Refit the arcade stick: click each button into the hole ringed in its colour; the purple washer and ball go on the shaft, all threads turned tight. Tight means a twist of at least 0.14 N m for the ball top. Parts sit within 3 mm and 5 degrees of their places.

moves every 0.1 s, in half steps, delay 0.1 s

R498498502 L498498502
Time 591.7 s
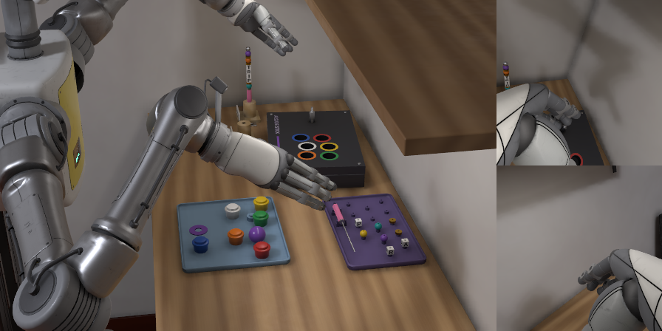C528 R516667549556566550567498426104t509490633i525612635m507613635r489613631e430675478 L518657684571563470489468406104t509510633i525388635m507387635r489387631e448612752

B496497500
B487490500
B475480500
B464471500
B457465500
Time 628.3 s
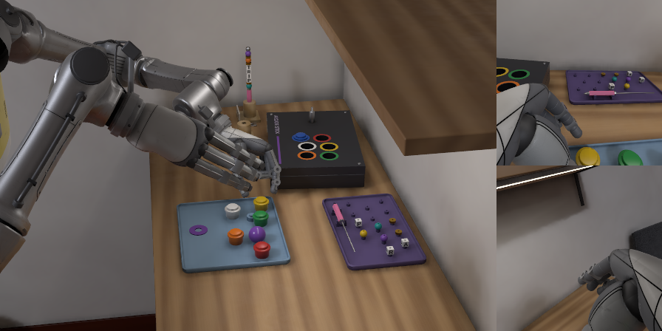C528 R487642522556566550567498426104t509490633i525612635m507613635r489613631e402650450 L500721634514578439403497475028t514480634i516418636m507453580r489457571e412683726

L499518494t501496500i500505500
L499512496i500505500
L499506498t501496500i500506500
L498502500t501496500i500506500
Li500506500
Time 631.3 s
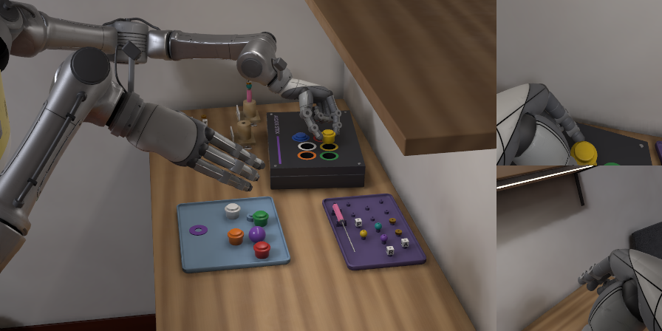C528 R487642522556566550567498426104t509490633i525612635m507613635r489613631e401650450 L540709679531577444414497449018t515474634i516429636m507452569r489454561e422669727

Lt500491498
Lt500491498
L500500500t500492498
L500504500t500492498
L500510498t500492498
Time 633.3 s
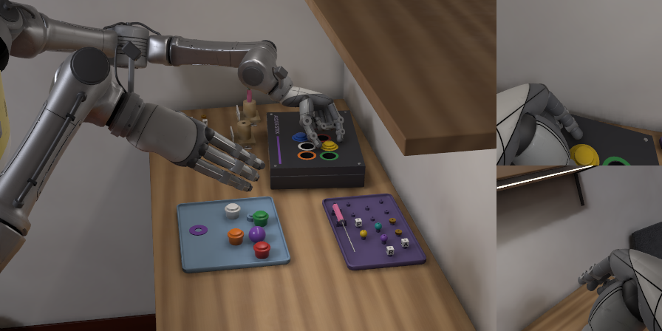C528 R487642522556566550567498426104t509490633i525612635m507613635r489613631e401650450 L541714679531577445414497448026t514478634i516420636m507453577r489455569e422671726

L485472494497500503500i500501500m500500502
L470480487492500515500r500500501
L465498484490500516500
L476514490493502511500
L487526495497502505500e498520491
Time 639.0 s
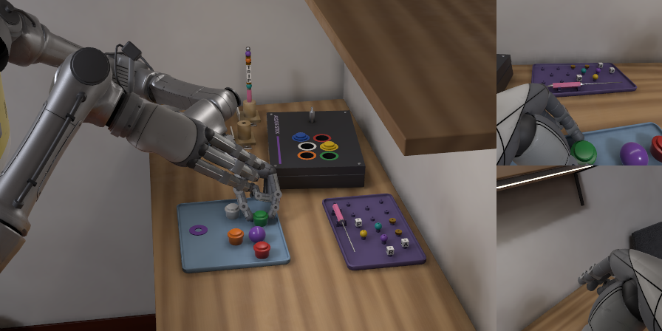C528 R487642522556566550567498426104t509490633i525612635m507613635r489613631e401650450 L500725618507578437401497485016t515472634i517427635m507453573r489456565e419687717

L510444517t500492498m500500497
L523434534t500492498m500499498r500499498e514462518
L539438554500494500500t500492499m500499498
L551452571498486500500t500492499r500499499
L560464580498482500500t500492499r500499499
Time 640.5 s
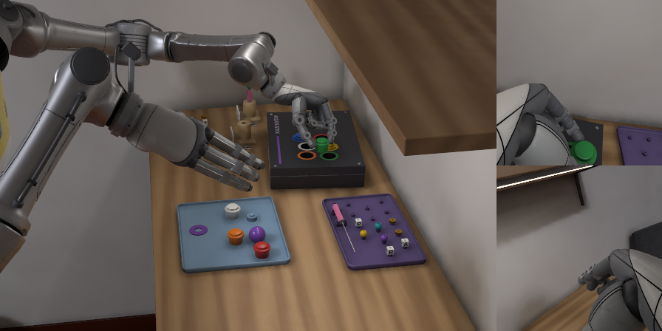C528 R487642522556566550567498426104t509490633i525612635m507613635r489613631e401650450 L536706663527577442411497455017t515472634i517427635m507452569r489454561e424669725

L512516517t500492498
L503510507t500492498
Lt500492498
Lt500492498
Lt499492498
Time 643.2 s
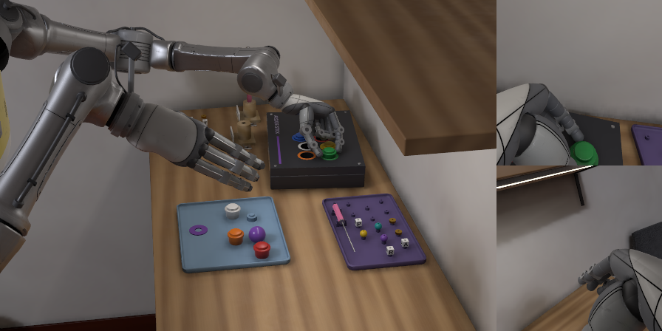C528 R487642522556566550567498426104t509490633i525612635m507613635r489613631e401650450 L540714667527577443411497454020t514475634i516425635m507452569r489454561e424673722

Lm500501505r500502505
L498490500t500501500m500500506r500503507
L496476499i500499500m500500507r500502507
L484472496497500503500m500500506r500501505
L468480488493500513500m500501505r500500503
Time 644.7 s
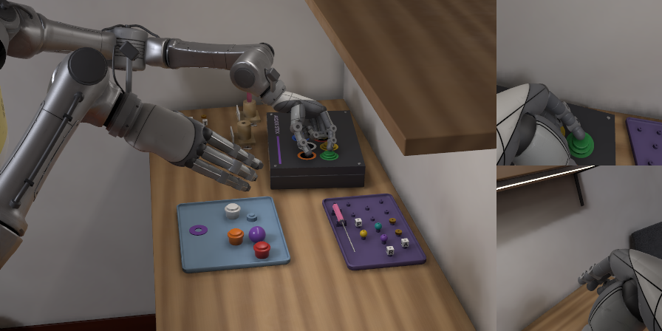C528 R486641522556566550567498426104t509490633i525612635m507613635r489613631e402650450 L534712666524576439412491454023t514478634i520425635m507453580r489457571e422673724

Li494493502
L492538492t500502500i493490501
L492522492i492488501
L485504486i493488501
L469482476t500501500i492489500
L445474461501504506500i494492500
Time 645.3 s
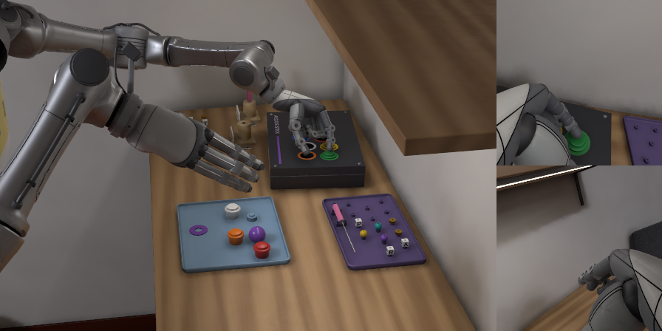C528 R487642522556566550567498426104t509490633i525612635m507613635r489613631e402650450 L532711664522576439412489454029t514479634i515416636m507453580r489457571e422672725

L424476446502506500500i497500499
L410486438503508497500i501506499e474510516
L406496435503510497500i502507499e473520510
L409502434503510497500i502506500
L411504434503508497500
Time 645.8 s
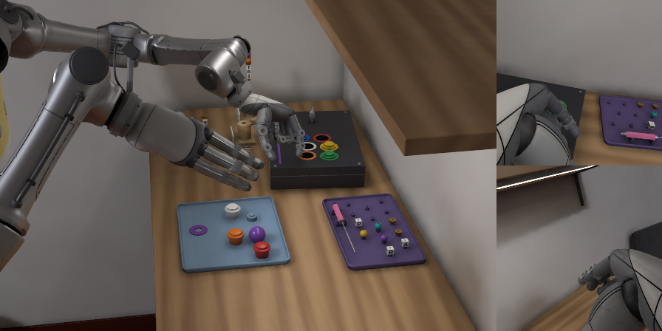C528 R487641522556566550567498426104t509490633i525612635m507613635r489613631e401650450 L512707649520578440409491458029t514480634i515416635m507453580r489457571e416672730

L412508437503508495500
L417510442504510493500
L428514448503510495500
L438518457
L449526464500504500500
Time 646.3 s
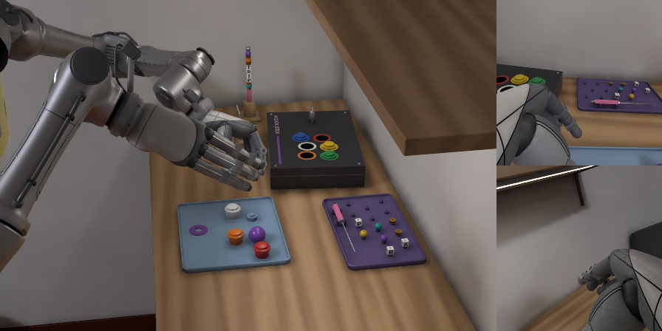C528 R487641522556566550567498426104t509490633i525612635m507613635r489613631e401650450 L492710634520578441406497465029t514480634i516418636m507453580r489457571e412678730

L458534470
L470536479
L484530490
L492520498
hold
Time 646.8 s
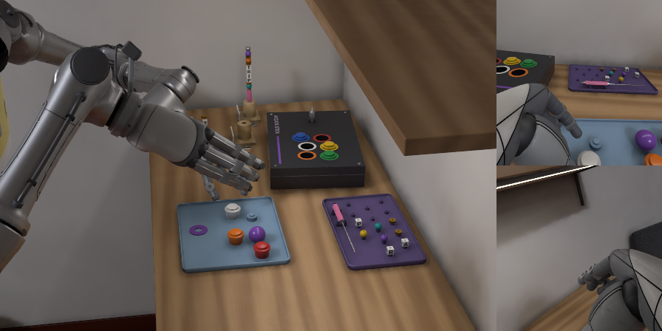C528 R487642522556566550567498426104t509490633i525612635m507613635r489613631e402650450 L484718628519578441406497466029t514480634i516418636m507453580r489457571e408685727

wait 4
L500500502
hold
hold
hold
L501506496
L502514490
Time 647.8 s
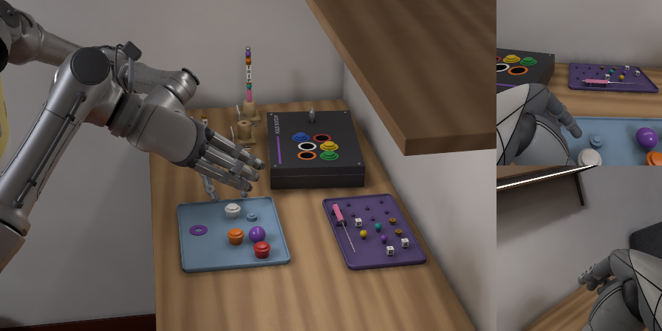C528 R487642522556566550567498426104t509490633i525612635m507613635r489613631e402650450 L484719629519578441406497466029t514480634i516418636m507453580r489457571e408686727

L503520488
L502520492i500502500
L501518494t500497500i500506500
L501514496
L500508500t500496500i500506500
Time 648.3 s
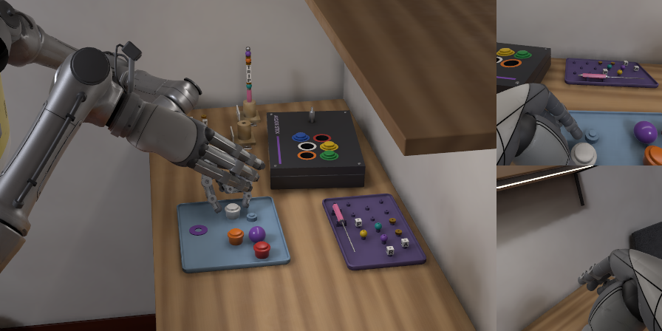C528 R487642522556566550567498426104t509490633i525612635m507613635r489613631e402650450 L485724626519578441406497466026t514479634i516422636m507453580r489457571e408689724

Lt500496500i500506500
Li500506500
Lt500496500i500506500
Lt500499500i500502499
Lt500496499i501505498m500500499r500500499
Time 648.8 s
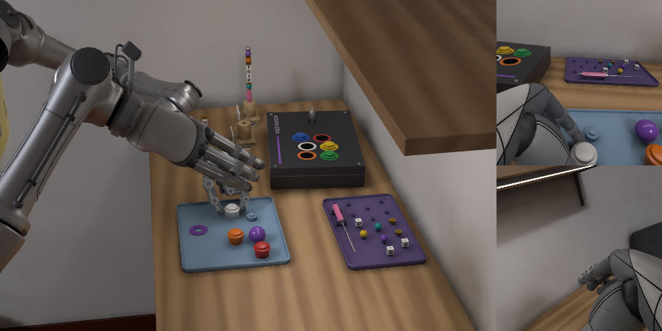C528 R487642522556566550567498426104t509490633i525612635m507613635r489613631e402650450 L485725626519578441406497466019t514475634i516428636m507453580r489457571e408689724

L498496500t500492498i501509497m500500496r500500497
L498482500t501492498i501508498
L501462504t501492499m500500496r500500497
L510438519t500492499i501507499m500500497r500500497e515470514
L523424534t500492499m500500497r500500497
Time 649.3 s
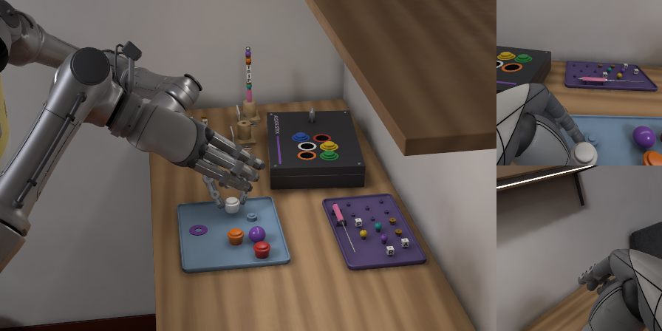C528 R487642522556566550567498426104t509490633i525612635m507613635r489613631e402650450 L486720626519578441406497466018t514475634i516430635m507453576r489457568e409688724

L542430557500498500500t500492499m500500497r500500497
L557448575500496500500
L566466587500494500500t500493498m500500497r500499497
L567478592500492500500
L569486594498492500500t500493498m500500497r500499498
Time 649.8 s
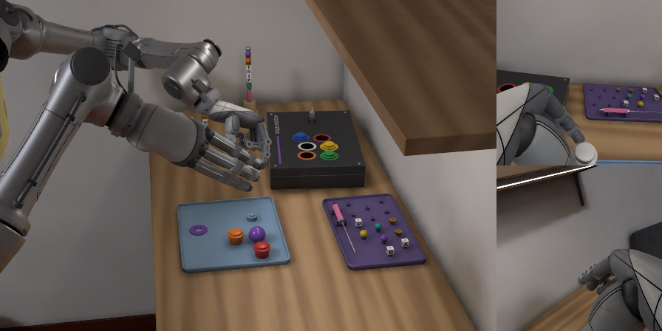C528 R487642522556566550567498426104t509490633i525612635m507613635r489613631e402650450 L499707644521579442407497463017t514474634i516429636m507453571r489456563e411674732

L569490592499494498500
L569494590500494498500t500493499m500499498r500499499
L566496589500492498500
L559498581500492498500
L550500569500492498500
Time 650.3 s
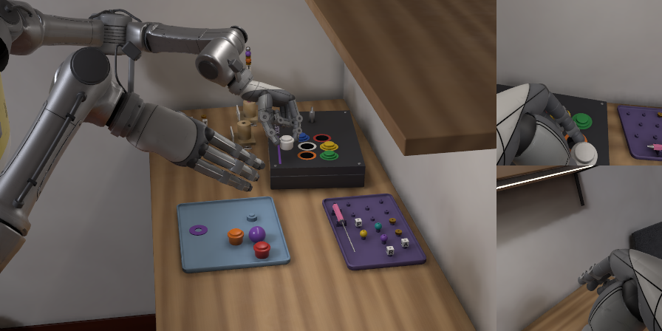C528 R487642522556566550567498426104t509490633i525612635m507613635r489613631e401650450 L518705667525578443410497457018t514475634i516430636m507452568r489455562e411666736

L542508557
L536512549
L525516535
L514518520
hold
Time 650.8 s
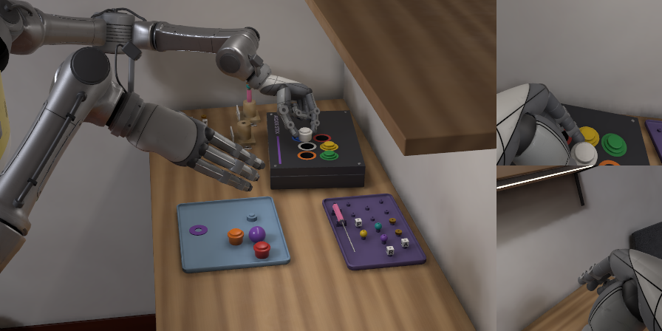C528 R487642522556566550567498426104t509490633i525612635m507613635r489613631e401650450 L528708680526578444411497455018t514475634i516430636m507452568r489455562e413665735

L500502502
hold
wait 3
L497498497
hold
hold
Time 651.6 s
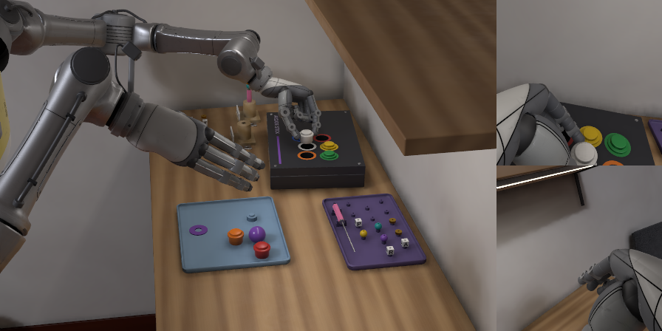C528 R487642522556566550567498426104t509490633i525612635m507613635r489613631e401650450 L528709680526578444411498455018t514475634i516430636m507452568r489455562e413666735

hold
L501500502
L503504503
L502510500
L500514500
L498516500
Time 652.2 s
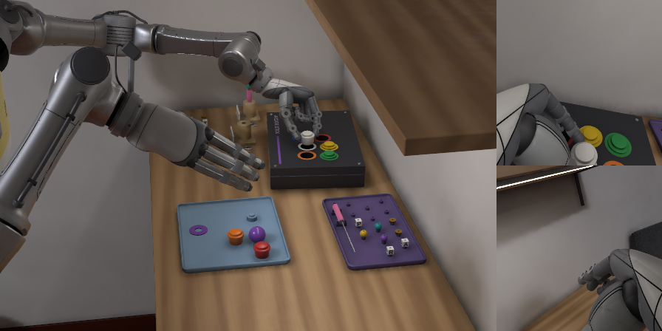C528 R487642522556566550567498426104t509490633i525612635m507613635r489613631e402650450 L529710680526578444411498455018t514475634i516430636m507452568r489455562e413667734

L498514501t501494499i501505499r500499500
L498508501t500498500i500502500r500499500
L498504501t500501500i500499500r500501500
L498502500r500501500
Lt500501500i500499500
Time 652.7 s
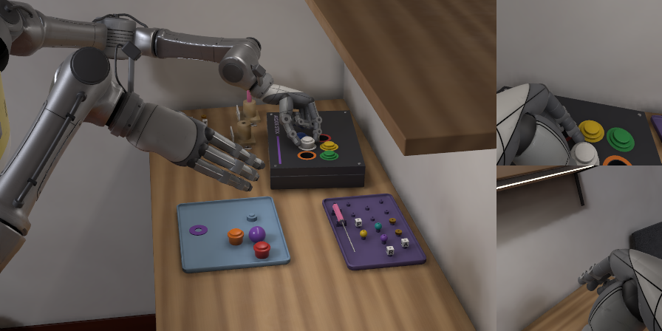C528 R487642522556566550567498426104t509490633i525612635m507613635r489613631e401650450 L529714680526578444411498455019t514475634i516429636m507452568r489454561e413668734

Lt500501500i500499500
Lt499503500i500497500
Lt499504500i500496500
Lt500503500i500494500m500501504r500501504
Lt500501500m500502507r500501506
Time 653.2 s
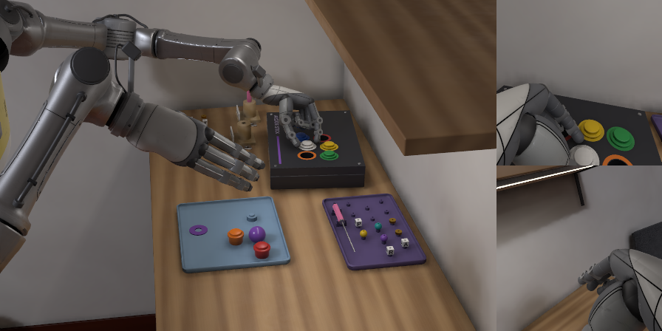C528 R487642522556566550567498426104t509490633i525612635m507613635r489613631e401650450 L529714680526578444411498455024t514479634i516425636m507452568r489455561e413668734

L498496500t500499500m500502508r500501506
L496484499t500498500m499500507r500501506e500502498
L490472498500500502500m499499505
L476476490495500511500
L462488485492500519500
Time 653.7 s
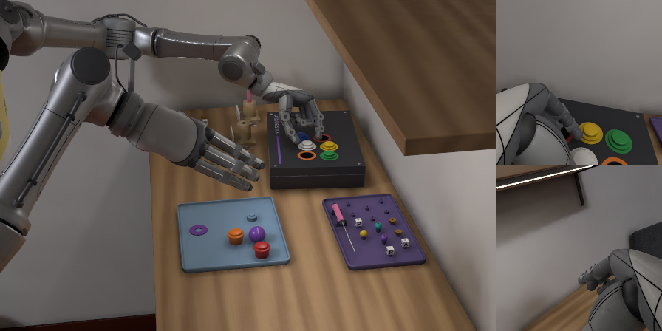C528 R487642522556566550567498426104t509490633i525612635m507613635r489613631e401650450 L528711680526578444411497455025t514478634i516421636m507453578r489457570e413668734

L466506486492500515500
L479520493494500507500m500500501
L490528498497500503500
L494536499
L497546497
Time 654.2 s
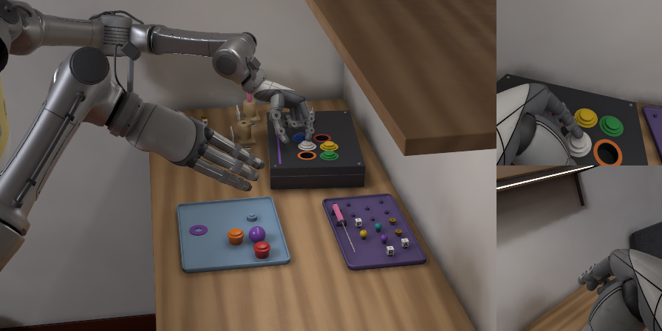C528 R487641522556566550567498426104t509490633i525612635m507613635r489613631e401650450 L522711678520577440412488455025t514478634i518420636m506453580r489457571e411667736

L495550495501502506500
L495550495i496499500
L494548492
Li494497501
hold
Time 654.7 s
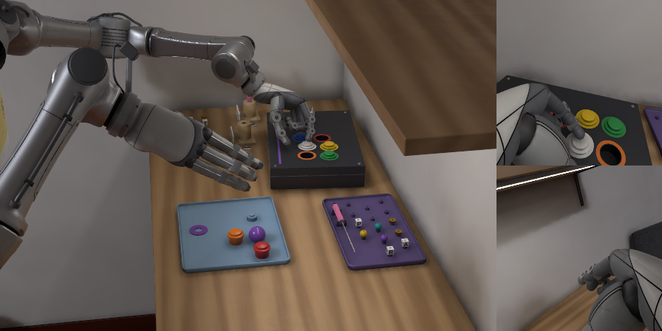C528 R486642522556566550567498426104t509490633i525612635m507613635r489613631e402650450 L523712678523577440411491455024t514478634i520423634m506453580r489457571e411668735

L491542494t500502500i495493502
L491528494i494492502r500500501
L490510489i493491502
L486490470i493492501
L482476446498502508500i493493501
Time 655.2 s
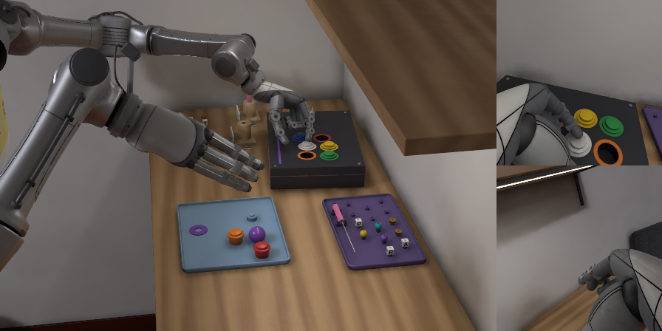C528 R487642522556566550567498426104t509490633i525612635m507613635r489613631e402650450 L522711677521578440411489455028t514480634i516419636m506453580r489457572e411667735

L479476421501514504500
L478480409504526499500i500503499
L474492398505530497500i502505499
L472500391505530497500i502505499
L473502387505528497500
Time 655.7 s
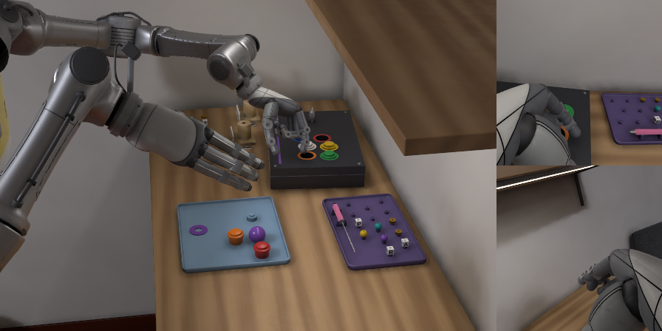C528 R487641522556566550567498426104t509490633i525612635m507613635r489613631e401650450 L516708655510579440405490470029t514480634i515416636m507453580r489457572e417667732

L473506387505528497500e539524456
L473504387503526495500
L472504389503526495500
L472504389505526497500
L472504389505528497500
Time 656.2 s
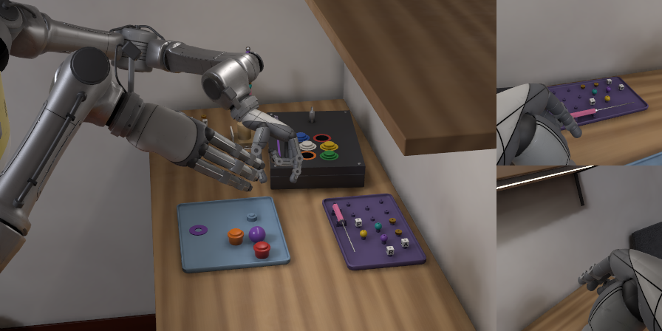C528 R487642522556566550567498426104t509490633i525612635m507613635r489613631e402650450 L509709625499582443400494494029t514480634i516418636m506453580r489457572e426671721

L474506398505530495500
L478508409505532495500
L481510424503524497500
L483514432503516497500
L483520441500508498500e515522454
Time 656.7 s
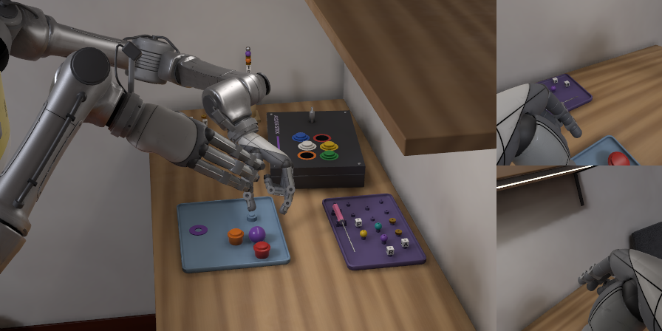C528 R487642522556566550567498426104t509490633i525612635m507613635r489613631e402650450 L503712601488585448402497517029t514480634i516418636m506453580r489457572e437673707

L485526449e510528457
L489528467500500500500
L493524484
L497514495
L496504499
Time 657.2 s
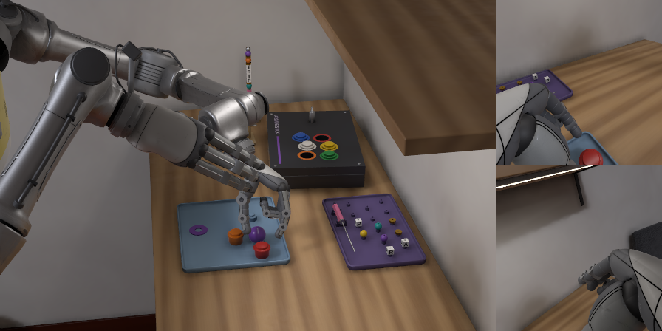C528 R487642522556566550567498426104t509490633i525612635m507613635r489613631e402650450 L501719591487585449402497520029t514480634i516418636m506453580r489457572e439678699

hold
hold
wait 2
L499498504
hold
L499498504
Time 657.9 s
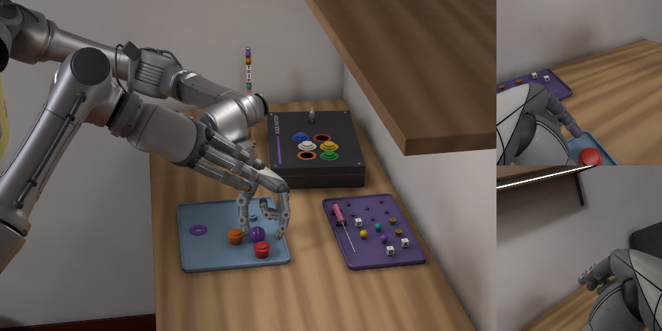C528 R487642522556566550567498426104t509490633i525612635m507613635r489613631e402650450 L501719591487585449402497520029t514480634i516418636m506453580r489457572e439678699

hold
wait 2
L497506495
L496514489
L496520489
L498520491i500502500
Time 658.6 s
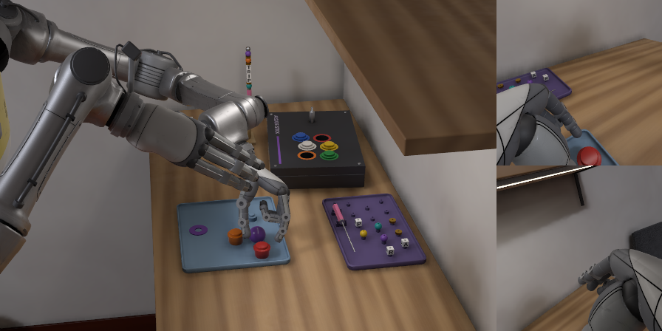C528 R487642522556566550567498426104t509490633i525612635m507613635r489613631e402650450 L501721590487585449402497520029t514480634i516418636m506453580r489457572e439679698

L497518495t500496500i500506500
L497514497
L496508499i500506500
Lt501496500i500506500
Li500506500
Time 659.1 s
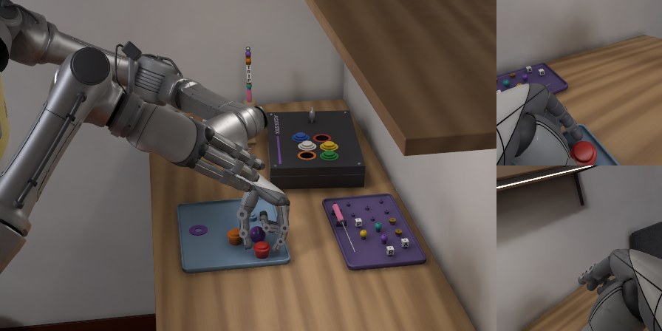C528 R487642522556566550567498426104t509490633i525612635m507613635r489613631e402650450 L501725588487585449402497520023t514477634i516423636m506453580r489457572e439681696

Lt501496500i500506500
Lt500496500i500506500
Li500505499m500500499r500500499
L498496501t500493498i501509497m500500497r500500497
L498482501t500493498m500500496
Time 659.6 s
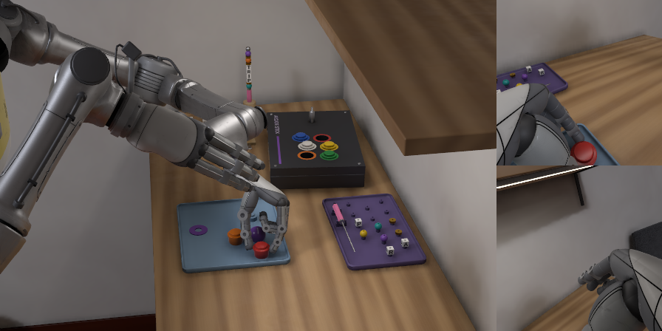C528 R487642522556566550567498426104t509490633i525612635m507613635r489613631e402650450 L500725588487585449402497520018t514474634i516428636m506453580r489457572e439681696

L499462504t501489498i501510498r500500497
L504438519t501489498i501508498m500500497r500500497
L510424537t501489498m500500497r500500497
L519432558500496500500t500491499i501509498m500500497r500500497
L523452571500492500500t500491498m500500497r500499497e488476542
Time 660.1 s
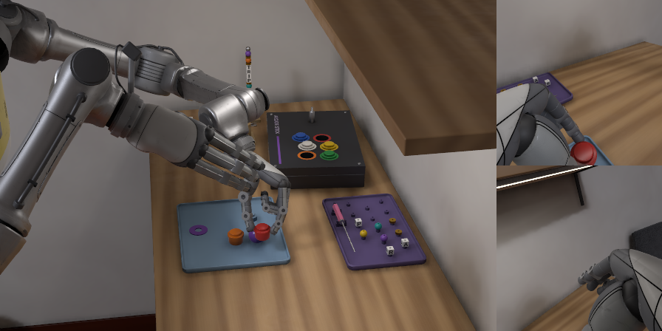C528 R487642522556566550567498426104t509490633i525612635m507613635r489613631e402650450 L502714592488585449402497520017t515474634i516429635m507453575r489457567e440675700

L528468584500482500500
L530480593498474500500t500490498m500500497r500499497
L532486602500472500500
L531494606500476500500t500491499m500499497r500499498
L535494607500478500500t500491499r500498499
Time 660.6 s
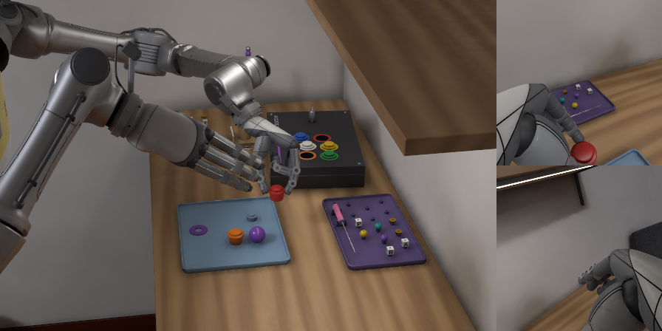C528 R487642522556566550567498426104t509490633i525612635m507613635r489613631e402650450 L510706614497585447400498503017t515474634i516429636m507453571r489456562e435669713

L535496607500478500500t500491498
L535494607500478500500t500490498
L535494607500478500500t500491498e472492533
L535494607500478500500t500491498
L534496609500478500500t500491498
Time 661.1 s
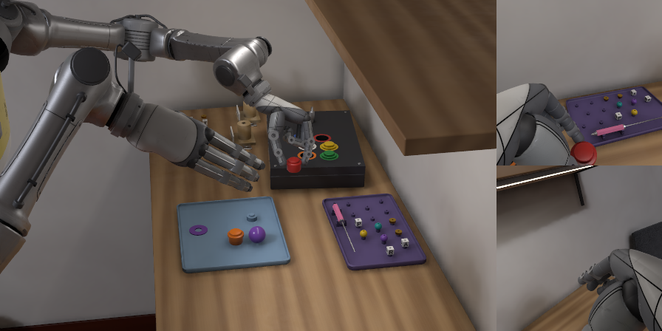C528 R487642522556566550567498426104t509490633i525612635m507613635r489613631e401650450 L520705642507585447401497483017t515474634i516429636m507452569r489454561e427666724

L535496607500478500500t500491498
L535494605500476498500t500491498
L532494600502474499500t500491498
L528498593502472500500t500491498
L524500582500474500500t500491498
